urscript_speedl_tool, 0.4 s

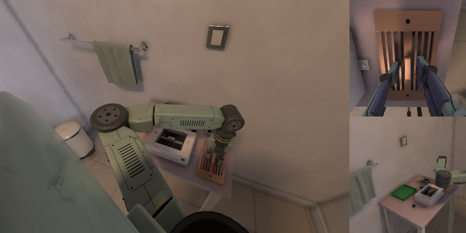R 180 529 297, 0 100 0, 93 0 -36, 34. Base. Camera 556, 0 68 73, 100 0 0

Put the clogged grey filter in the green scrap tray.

speedl(in_tool([0.000, -0.022, -0.098, 0.00, 0.00, -0.21]), a=5)
rq_move(183)
set_base([0.000, 0.000, 0.000])
